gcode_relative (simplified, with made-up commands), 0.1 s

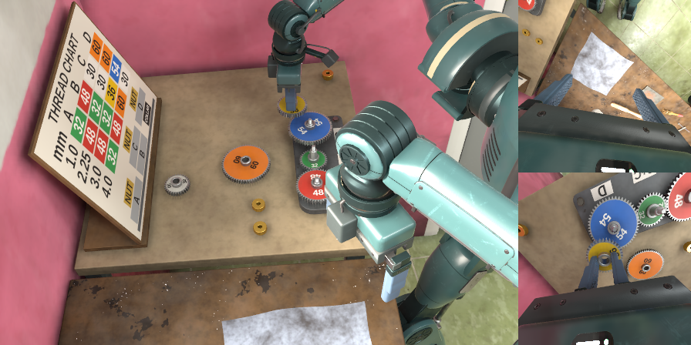R 238 -508 104, 0 -1 -100, 53 85 -1, 23. L 416 12 349, 0 0 -100, 0 100 0, 110. Base. Camera 665 317 979, -24 -59 -77, -89 45 -7

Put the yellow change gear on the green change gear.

T1 G91 G1 X2.6 Y22.7 Z3.2 A-0.3 B0.0 C1.3 S13.7
